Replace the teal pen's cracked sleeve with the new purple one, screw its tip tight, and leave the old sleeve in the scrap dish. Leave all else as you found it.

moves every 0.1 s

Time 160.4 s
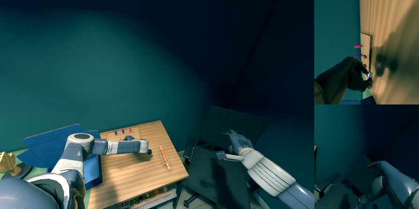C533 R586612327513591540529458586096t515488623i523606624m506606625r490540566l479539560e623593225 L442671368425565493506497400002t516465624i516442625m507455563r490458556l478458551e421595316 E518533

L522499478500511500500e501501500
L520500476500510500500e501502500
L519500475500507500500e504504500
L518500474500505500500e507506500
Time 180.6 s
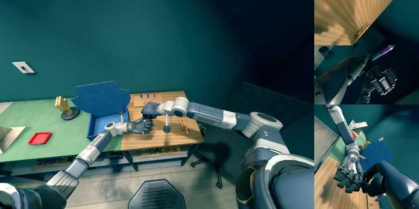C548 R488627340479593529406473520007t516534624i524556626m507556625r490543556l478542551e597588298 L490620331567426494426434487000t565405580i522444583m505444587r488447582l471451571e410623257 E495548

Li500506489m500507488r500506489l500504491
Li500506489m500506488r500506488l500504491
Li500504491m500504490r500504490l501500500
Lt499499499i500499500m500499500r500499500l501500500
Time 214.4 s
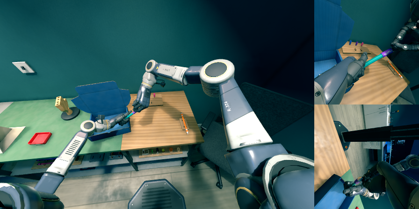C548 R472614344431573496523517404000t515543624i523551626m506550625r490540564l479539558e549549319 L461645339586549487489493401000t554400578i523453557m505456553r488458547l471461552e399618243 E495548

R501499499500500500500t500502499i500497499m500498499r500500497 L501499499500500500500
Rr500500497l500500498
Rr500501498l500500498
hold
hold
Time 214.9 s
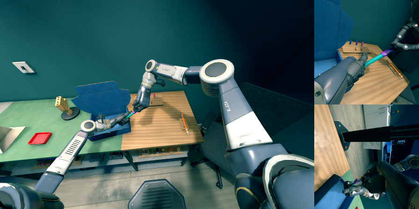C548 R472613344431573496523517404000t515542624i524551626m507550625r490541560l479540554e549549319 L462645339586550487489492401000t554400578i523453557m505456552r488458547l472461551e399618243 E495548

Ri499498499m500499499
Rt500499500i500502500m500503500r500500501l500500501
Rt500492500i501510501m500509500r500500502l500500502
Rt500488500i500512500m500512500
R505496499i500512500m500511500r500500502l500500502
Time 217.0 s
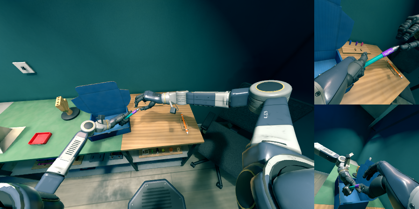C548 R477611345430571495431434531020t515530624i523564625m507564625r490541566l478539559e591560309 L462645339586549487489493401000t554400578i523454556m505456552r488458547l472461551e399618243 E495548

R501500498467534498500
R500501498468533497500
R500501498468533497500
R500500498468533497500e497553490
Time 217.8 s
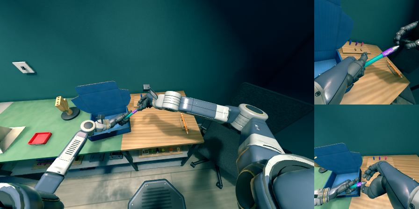C548 R477611345429570495511518598020t515530624i523564625m507564625r490541566l478539559e588585306 L461645339586549487489493401000t554400578i523454556m505456552r488458547l472461551e399618243 E495548

R499500500467534496500
R499499500467534496500e461487521
R499499499467534496500
R499499500468533497500
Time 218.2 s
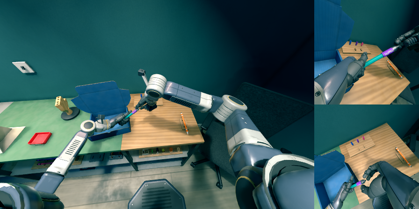C548 R477611345429571495555559559020t515530624i523564625m507564625r490541566l478539559e572581314 L462645339586549487489493401000t554400578i523454556m505456552r488458547l472461551e399618243 E495548

R498500500470530497500e471487510
R496502499478523497500
R493506499486514498500
R492508499493507500500
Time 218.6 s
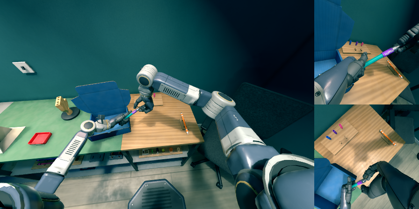C548 R474613345430571495569570519020t515530624i523564625m507564625r490541566l478539559e562579317 L462645339586549487489493401000t554400578i523454556m505456552r488458547l472461551e400618243 E495548

R493507498
R495504498m500499500 Li500499500m500499501r500500502l500499501
hold
hold
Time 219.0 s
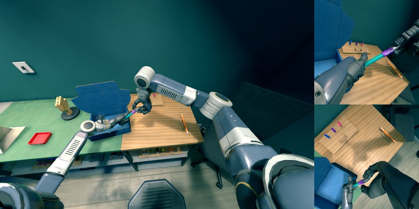C548 R472615344430571496569570519020t515530624i523564625m507564625r490541566l478539559e559580317 L462645339586549487489493401000t554400578i523454557m506457552r488459548l472460553e400618243 E495548

Lr500499501l500499501
R501500499t500501500i501500500m500498500 Li500499498m500498500r499498497l499500497
R502500500500499501500t500503500m500495500
R502501500499499502500i500501500
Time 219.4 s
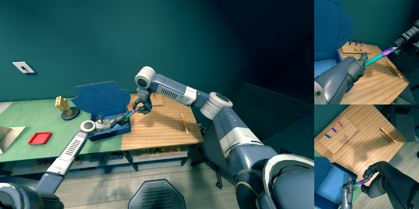C548 R473615345429570495568570519017t515531624i524564625m507562625r490541566l478539559e560580317 L462645339586549487489493401000t554400578i523454556m506457552r487458547l471461551e400618243 E495548

Rt500503500m500501500 Li500499499r500499499l500499499
Rt500503500
R501499499
Rt500503500
Rt499503500
hold
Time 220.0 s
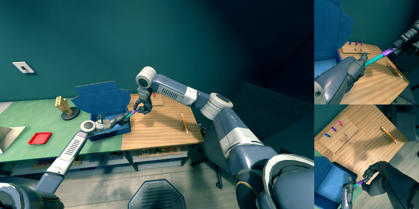C548 R473615345429570494568571519013t515537624i524565625m507564625r490541566l478539559e560580317 L462645339586549487489493401000t554400578i523454556m506457552r488458547l471461551e399618243 E495548

Rt500503500
hold
Rt500503500
Li500500501m500499501r500499501l500499501
Rt500499500m500499500 Li500499500r500499502
Rt500499500m500499500
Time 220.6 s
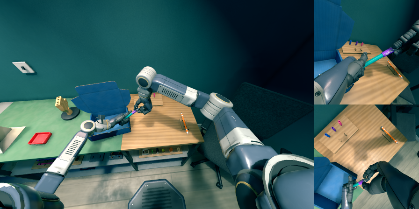C548 R473615345429570494568571519011t515539624i524565625m507564626r490541566l478539559e560580317 L462645339586549487489493401000t554400578i523454557m506457552r488458548l471460552e399618243 E495548

Rm500501500 Li500500501m499499501r500500502l500499501
Rt500498500i500502500m500502500 Li500499499m499498500r500499497l500500497
Ri500499500
R502500499i500498500
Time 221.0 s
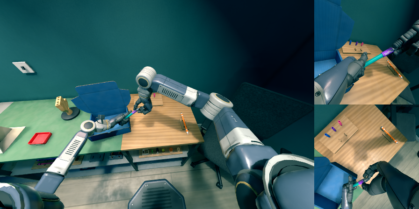C548 R473615345429570494568571519014t515537624i524566625m507565626r490541566l478539559e560580317 L462645339586549487489493401000t554400578i523454557m505456552r488458547l472461551e399618243 E495548

R503501499t500496500i500497500m500499500 Lm500498500
R503501499500499500500m500498500
Rt500496500
hold
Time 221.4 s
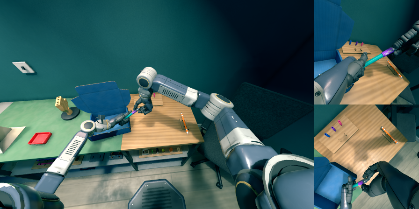C548 R473616345429570494568571519016t515532624i524563625m507564626r490541566l478539559e561581317 L462645339586549487489493401000t554400578i523454556m505457552r488459546l472461550e399618243 E495548

Rt500498500
Rt500502500i500498500m500497500
R501499500501501501500t500504500i500495500m500494500
hold
Rt500504500i500495500m500494500
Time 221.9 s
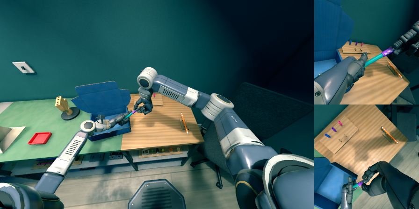C548 R473616345428569495567571519010t515534624i524559626m507559626r490541566l478539559e561581317 L461645339586549487489493401000t554400578i523454556m505457552r488459546l472461550e399618243 E495548

Rt501500500i500499500m500499499
Rt501507498i499496499m499496498r500500499l501500500
Rt502516494i498493497m499493496r500500497l501500498
Rt502522491i498489496m499489495
Rr499500497l501500497
Ri498489496m499489495r499500497
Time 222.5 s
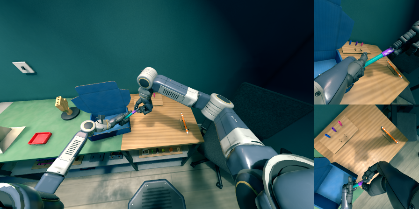C548 R473616345428569495567571519005t516538623i524558625m506558625r490541563l479539557e561581317 L462645339586549487489493401000t554400578i523454556m505457552r488459546l472461550e400618243 E495548

Rl500500498
Rm500489495r500500497l500500498
Rl500500498
R501499499501499500500
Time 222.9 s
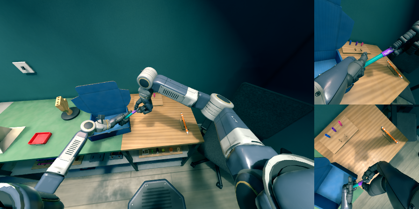C548 R473616345428569495567571519005t516538623i524558625m506557625r490540560l479539554e561581317 L462645339586549487489493401000t554400578i523454556m505457552r488459546l472461550e399618243 E495548

R501500499509491501500t501519493r500501497l500501498e507497500
R502500499519481502500
R502499499525476503500 Li500500501m500499501r500499502l500499501
R502499499526476503500t500520492m499491496r500501499l500501499
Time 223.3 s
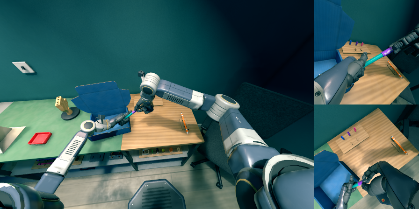C548 R473616345428569494557564551005t516537624i524559625m506555625r490541557l478540552e568582315 L462645339586549487489492401000t554400578i523454557m505457552r488458547l472461551e400618243 E495548

R501500499525477503500t499518493m500493497r500501499l500501499e524505492 Li500499500
R501500499522479502500t497513495i498491497m500497498l500501499 Li500499500r500499501l500499501
R501499499520481502500r500501499 Lm500499501
R501500499519482502500t495514494i498490496e520505491 Li500499498m500498499r500499497l500500497
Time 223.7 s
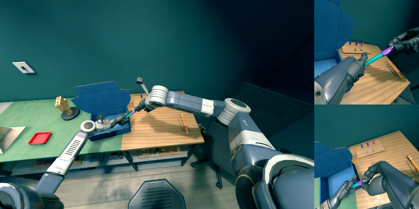C548 R473616345428569495533541585005t518537624i524560626m506554624r490542556l478542551e577584312 L461645339586549487490493401000t554400578i523454558m505456553r488458549l472460553e399618243 E495548

R501500499518483502500t495516493i498488495m500496498
R501499499516484502500t496517493 Li500499500m500499501r500500501l500499501
R501500499516485502500t500517493i498490496m500493497 Lm500499501r500500502l500499501
R501500499516485502500t502513496i499493498m500494498e516501491 Li500500501
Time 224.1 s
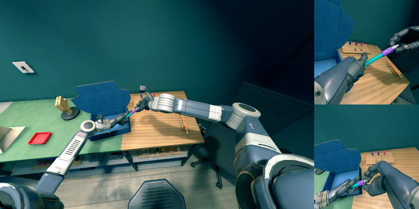C548 R473616345428569494512520597005t512537623i524557625m506557625r490543556l478542551e585586307 L462645339586549487489493401000t554400578i523454557m505456553r488459548l472461552e399618243 E495548

R501500499516485502500 Li500499498m500498499r500499497l500500497
R501499499516484502500
R501500499517484502500
R501500500518484502500
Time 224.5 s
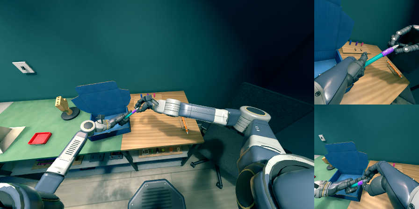C548 R474616345428569495484491598005t513537624i524558625m506556625r490543556l478542551e591586303 L461645339586549487489493401000t554400578i523454557m505456552r488459547l472461551e399618243 E495548

R501500500518482502500 Li500499500m500499501r500499501l500499501
R501499500520481502500 Lr500499502
R500499499521480502500t503516494i498491497m500494497
R500499499521480502500t503518493i497490496m500493496 Ll500499501
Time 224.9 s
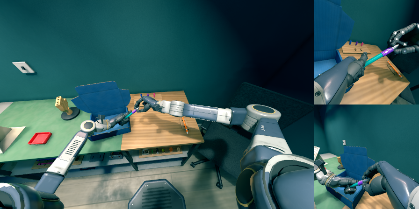C548 R474616346428569495461466586005t513537624i524558625m506556625r490543556l478542551e595580303 L461645339586549487489492401000t554400578i523454557m506456552r488458548l472461552e399618243 E495548

R500499500520480502500t503516494i498491497m500494497 Li500500501m500499501r500500502
R500499500519481502500 Li500499498m500498500r499499497l499500497
R500499499513488502500
R500499498504495501500t502517494i497490496m499494497
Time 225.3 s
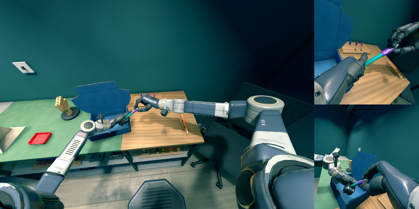C548 R474616346428569495441442556005t514537624i525558625m507556625r490543556l478542551e594573305 L462645339586549487489493401000t554400578i523454557m506456552r488458547l471461551e399618243 E495548

R501499498500499500500 Li500499500m500499501r500500502l500499501
Li500500501
R500499499501500500500t502516494
R500499499508493501500t502515495i498491497m500495498 Lr500500502l500499501
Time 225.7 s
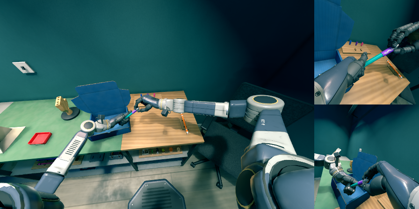C548 R474616346428569495440442555005t514537624i523558625m506556625r490543556l478542551e594573306 L462645339586549487489493401000t554400578i523454557m506456553r488459549l471461552e399618243 E495548

R500499499517484502500t502514495m500496498e492496506 Li500499498m499498499r500499497l500500497
R500499500526475502500i499492497
R500499500533468502500
R500499499535465503500 Li500499500m500499501r500500501l500499501
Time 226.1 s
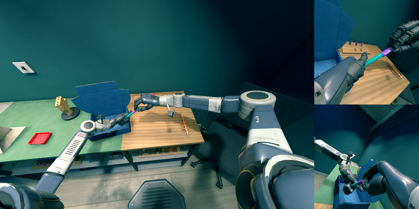C548 R474616346428569495431428506005t514537624i524558625m506556625r490543556l478542551e587571310 L461645339586549487489493401000t554400578i523454556m505457552r488459547l471461550e399618243 E495548

R500499499536465503500 Lr500500502
R500499499537465503500t502513496 Li500500501
R499498499537464503500 Li500499498m500498500r500498498l500499497
R499498499536464503500
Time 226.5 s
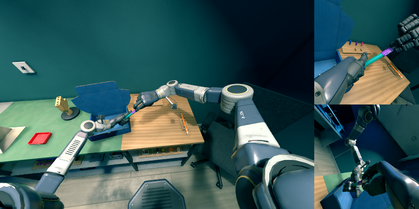C548 R474616346428569495446439442005t514537624i524558625m506556625r490543556l478542551e571568317 L462645339586549487489493401000t554400578i523454557m505457553r488459548l471461552e399618243 E495548

R499498498536465503500 Lr500499498
R500498498532470503500m500497499
R500498499525476502500
R501499499515485501500
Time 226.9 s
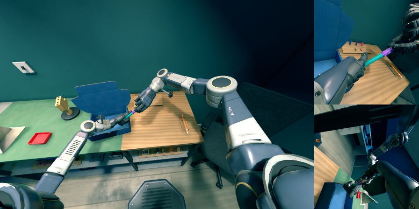C548 R473616346428569495491483402005t515537624i524558625m506556625r490543556l478542551e558563320 L462645339586549487489493401000t554400578i523454556m505457552r488459547l472461550e400618243 E495548

Li500500501m500499501r500499501l500499501
R501499499 Lr500500502
Li500499499m500498501r500499499l500499499
Lm500498500
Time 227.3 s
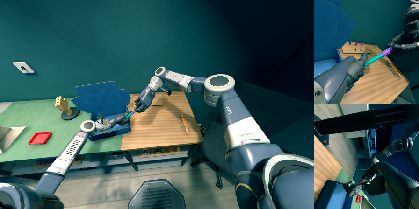C548 R473616346428569494495487401005t514537624i524558625m506556625r490543556l478542551e556562320 L462645339586549487489493401000t554400578i523454557m505457552r488459548l472461551e399618243 E495548

hold
hold
R500499498
hold
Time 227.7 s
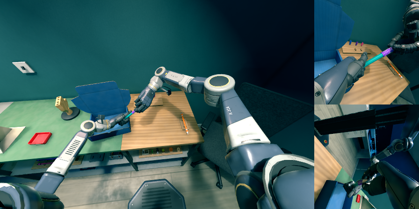C548 R473616346428569494495487401005t515537624i524558625m506556625r490543556l478542551e556562320 L462645339586549487489493401000t554400578i523454556m505457552r488459547l472461550e400618243 E495548

hold
Rt501510496i498492497m500497499 Li500500501m500499502r500500502l500499501
R502500498500501500500t501504499i499497499m500499500
R502500498499501500500t500499500i500501500m500501500 Li500499499m500498501r500499499l500499499
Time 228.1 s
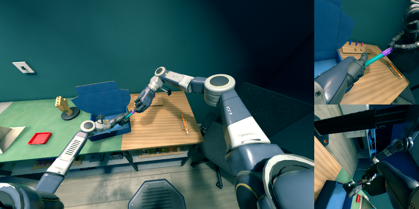C548 R473616345428569495495487401006t514536624i524558625m506556625r490543556l478542551e557562320 L462645339586549487489493401000t554400578i523454557m505457553r488459548l472461551e400618243 E495548

R501500499497502500500t500499500i500502500m500502500 Li500499501m500499501r500500502l500499501
R501500499490509499500t500498500i500503500m500503500 Li500499500r500499501
R501500498482518498500t500497500i500504500m500504500
R501500498473527498500t500497500i500504500m500504500e525512497 Li500499500r500499501l500499501
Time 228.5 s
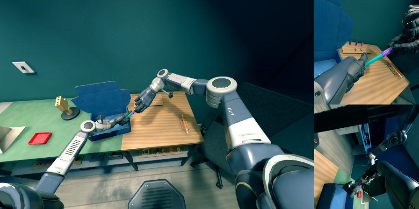C548 R473616345428570495480472406013t514533624i524562625m506560625r490543556l478542551e560565320 L462645339586549487489493401000t554400578i523454557m506457553r488459549l472460553e400618243 E495548

R502499499466533498500t501497500i500502500 Lm500499501
R503500498464535497500t501499500 Lr500500502
R502499498464535497500m500501500r500498503l500500502 Li500500498m500499499r500500499l500500498
R501499498464535497500m500501500r500498506l500499503 Lm500498499r499499496l500500496
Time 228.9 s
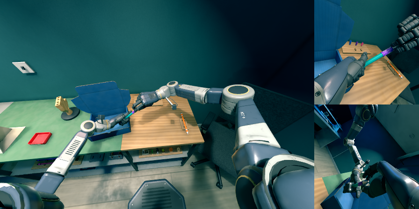C548 R473616345428570495444438446017t515531624i524564625m506562625r490543556l478542551e577570315 L462645339586549487489493401000t554400578i523453558m506456554r488459550l472460553e399618243 E495548

R501499499464535497500m500501500r500498506l501498506
R501499499464536497500t500499500i499500500r500500503e533504483
R501500498464536497500r500500502l500500503
R501500498464535497500r500500502l500500502
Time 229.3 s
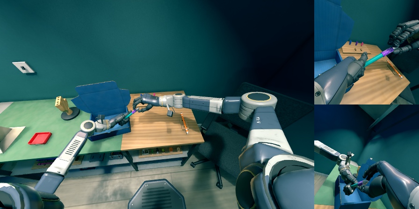C548 R473616345428569494433433530018t515530624i524564625m506563625r490540562l478540557e591572308 L461645339586549487489493401000t554400578i523454556m506457552r487459547l472461550e399618243 E495548

R500499498464535497500
R500500498464535497500r500500502l501499502
R500500499464535496500r500500502
R500500499464535496500
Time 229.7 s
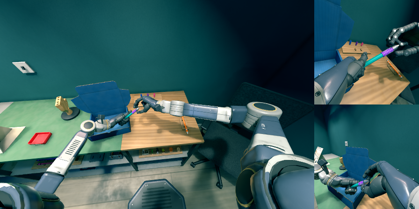C548 R473616345427569494464470589019t515530624i523564625m506563625r490540565l479539559e594581303 L461645339586549487489493401000t554400578i523454556m506457552r487459547l472461550e399618243 E495548

R500500499464535496500e476523506
R500500499464535495500
R500499499465535495500e464497521
R500500500465535496500
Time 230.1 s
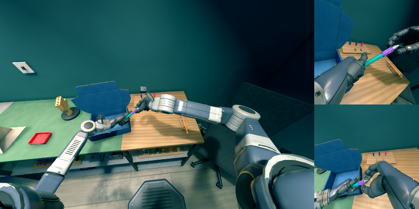C548 R473616345428569494516525595019t515530624i523564625m506563625r490540566l479539560e582587308 L462645339586549487489493401000t554400578i523454556m506457552r487459547l472461550e399618243 E495548

R499499500464535496500e460489520
R499499500464535496500
R499498500465534496500
R499498500470529497500e469491509
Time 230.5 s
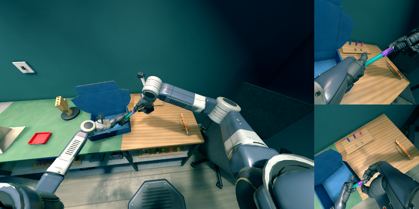C548 R473616345428569495559565548019t515530624i523564625m506563625r490540566l479539560e566584315 L462645339586549487489493401000t554400578i523454556m506457552r487459547l472461550e399618243 E495548

R500499500477522498500
R501499500487512499500
hold
hold
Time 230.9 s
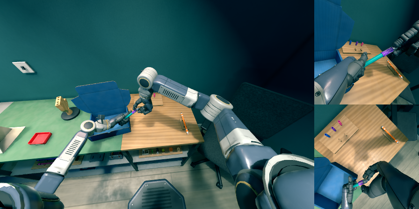C548 R473616345428569495567572518019t515530624i523564625m506563625r490540566l479539560e561582316 L462645339586549487489493401000t554400578i523454556m506457552r487459547l472461550e400618243 E495548

hold
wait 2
R501500500
hold
hold
